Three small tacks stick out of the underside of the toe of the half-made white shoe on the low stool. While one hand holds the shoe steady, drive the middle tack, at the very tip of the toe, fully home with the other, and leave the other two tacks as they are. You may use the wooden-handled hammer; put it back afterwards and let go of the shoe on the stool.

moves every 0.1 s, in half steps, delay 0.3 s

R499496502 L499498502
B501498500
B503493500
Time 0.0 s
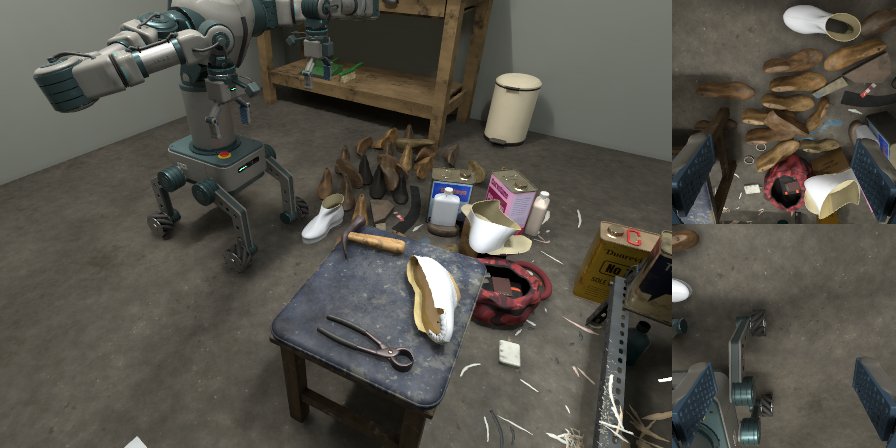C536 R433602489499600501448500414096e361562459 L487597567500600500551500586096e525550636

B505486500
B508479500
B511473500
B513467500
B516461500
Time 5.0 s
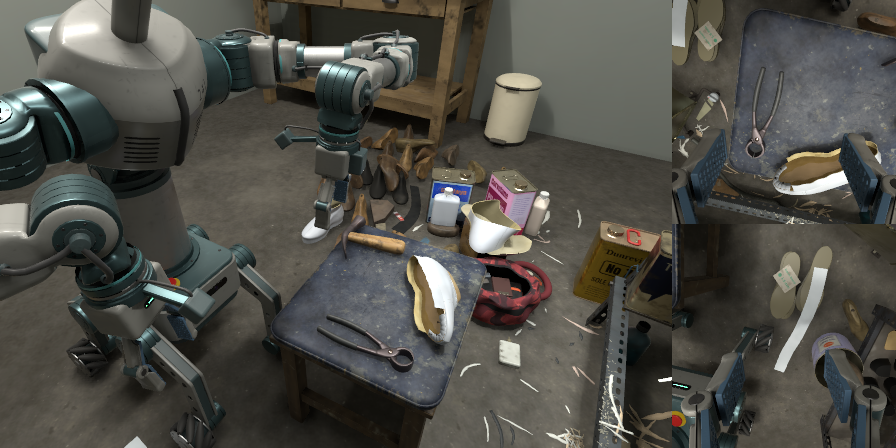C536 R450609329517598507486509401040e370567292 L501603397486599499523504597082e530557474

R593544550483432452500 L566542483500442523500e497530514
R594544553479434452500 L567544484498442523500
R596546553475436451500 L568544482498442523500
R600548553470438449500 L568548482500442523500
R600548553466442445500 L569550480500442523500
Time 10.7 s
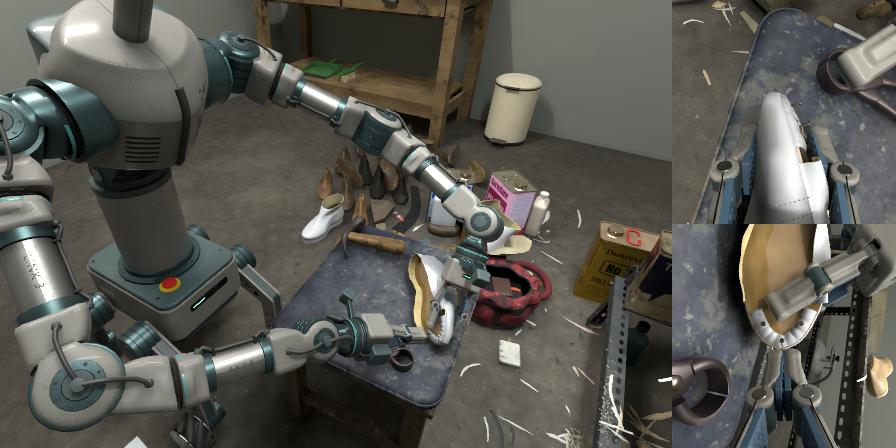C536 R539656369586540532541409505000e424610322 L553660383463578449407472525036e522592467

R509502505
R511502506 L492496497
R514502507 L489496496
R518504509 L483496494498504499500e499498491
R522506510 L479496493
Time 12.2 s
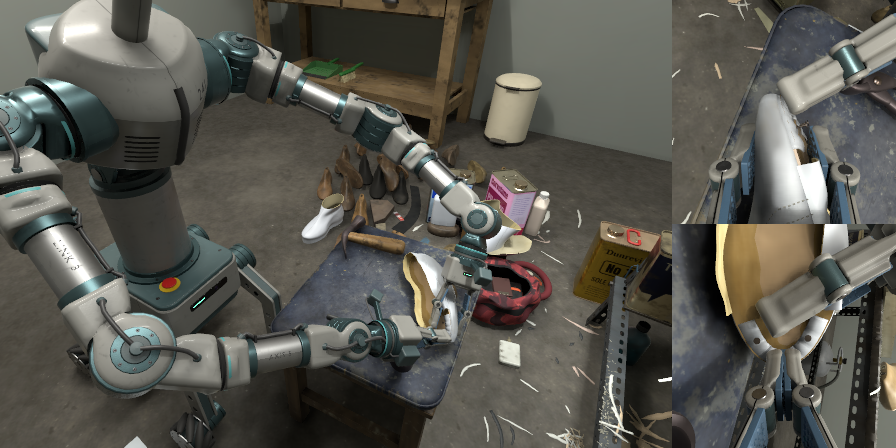C536 R549660371586541532542409504000e433608329 L555660384468580449405474518036e523591469

R495498507 L470496489
R485494501 L477496492
R473488497 L487496495
R451472489
R430460483 L498498499
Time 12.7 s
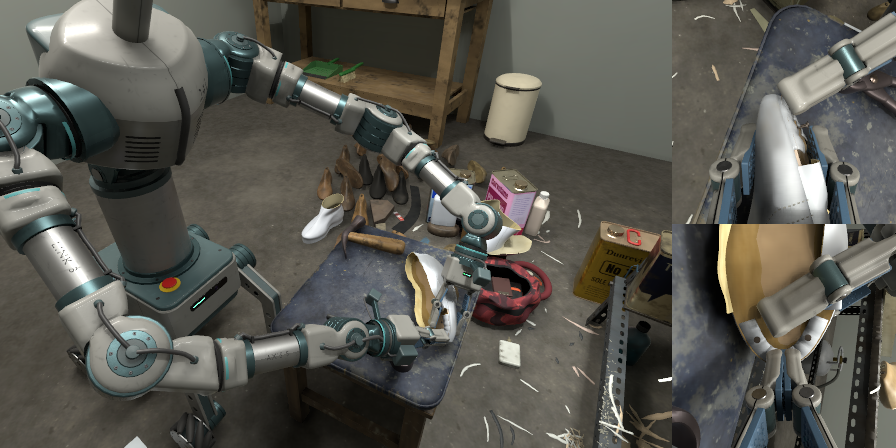C536 R547660372586541531542409504000e431609327 L553660384465579449406473523035e522591468

R430458488
R444464497
R468478501
hold
hold
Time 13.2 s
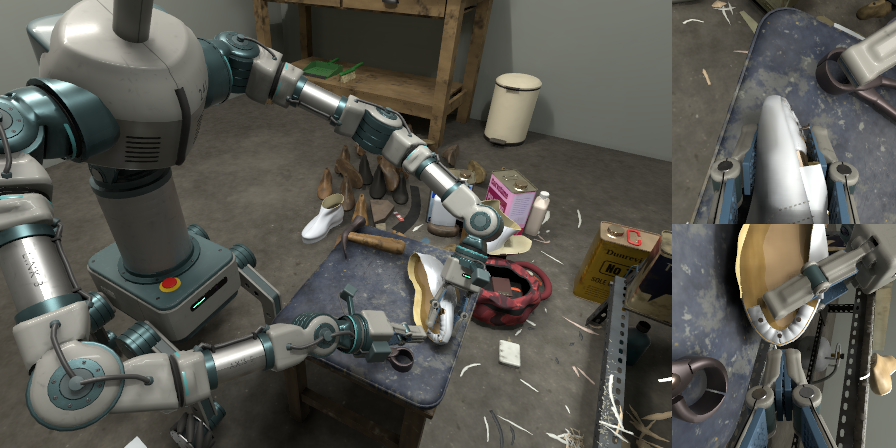C536 R533652369586541531542409504000e417608316 L553660383463578449407472525035e522591467

R497496501
hold
L497496501500500500500
R498498499
hold
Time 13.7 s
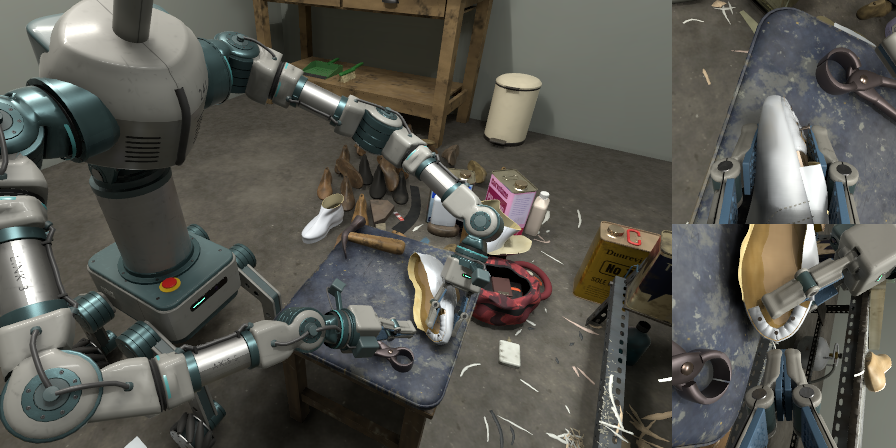C536 R530650369586541531542409504000e416608316 L553660383463578450407472525035e522591467

hold
R494486500500500500540 L497496501500500500540
R488472498500500500540 L497496501500500500540
R485462495500500500540 L497496501500500500540
R485460495500500500540 L497492501500500500532
R484460496500500500540 L504478501499500497500
R485462495500500500540 L509458503
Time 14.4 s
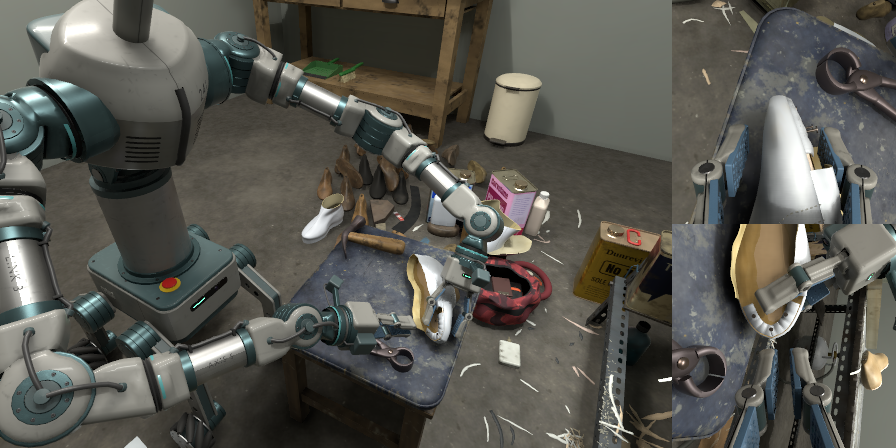C536 R528645368586541531542409504027e414606313 L553660383463578449407472525071e522591467

R485460495501500498529 L512432508
R483462494 L509412510
R482460496 L503404510
R485460495 L493406508e514460520
R486468497 L487420506e512464515
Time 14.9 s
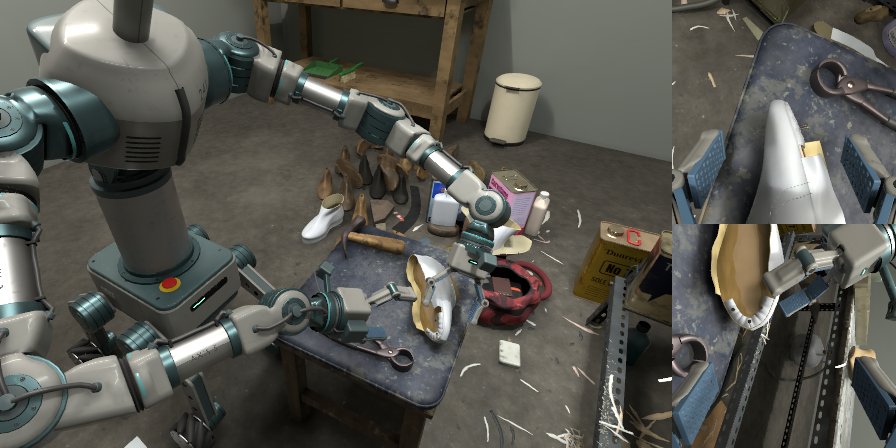C536 R524635367586541531542409504096e411601308 L555647384464578449407473525085e525585472

R490478499 L484438503
R494488498 L489464500
L496486501
hold
hold
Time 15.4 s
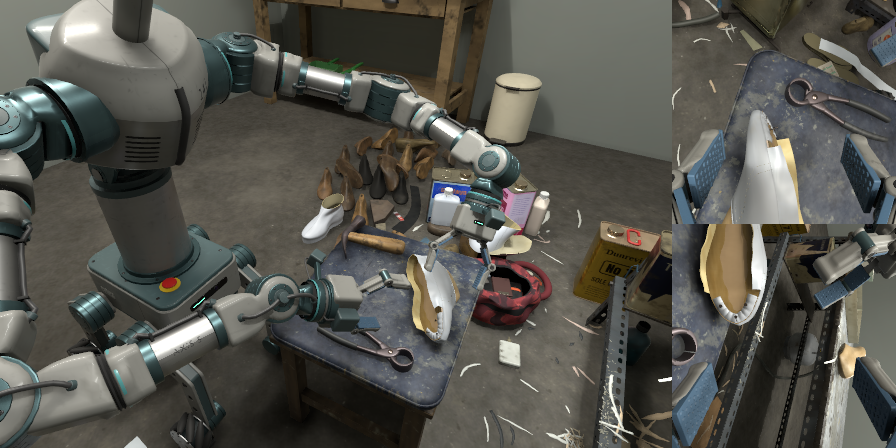C536 R522629366586541531542409504096e410597305 L553629386464578449407473525085e527577478

hold
hold
hold
hold
hold
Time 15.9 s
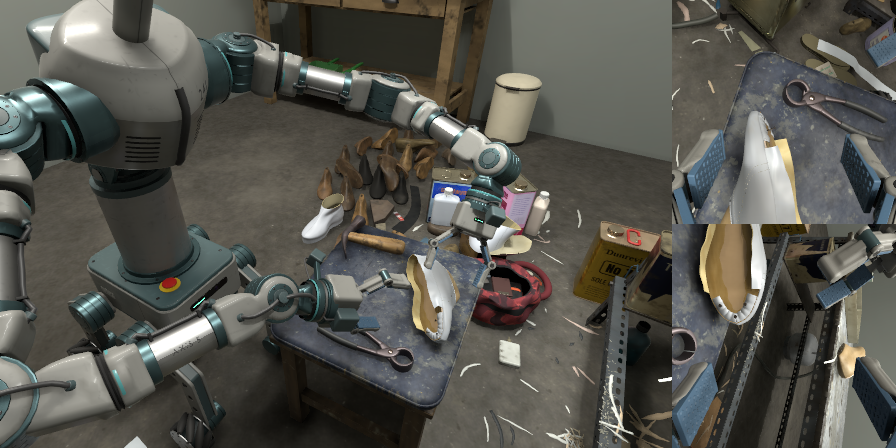C536 R522629366586541531542409504096e410597305 L553629386463578449407473525085e527577478

hold
hold
hold
hold
hold
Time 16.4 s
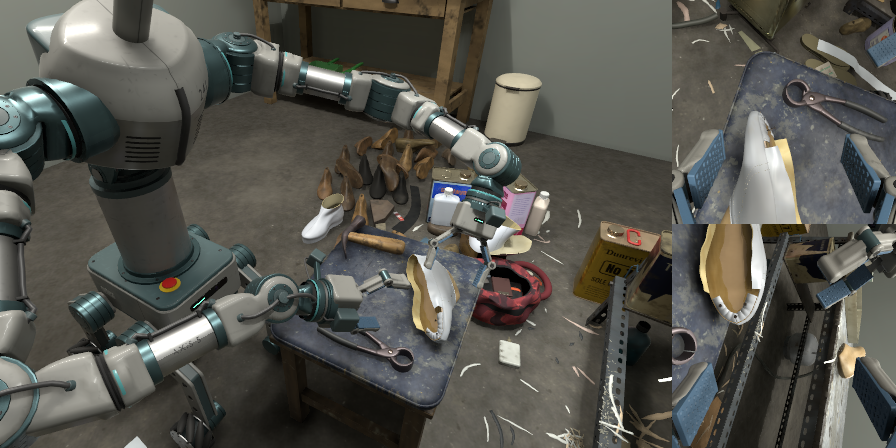C536 R522629366586541531542409504096e410597305 L553629386463578449407473525085e527577478

done
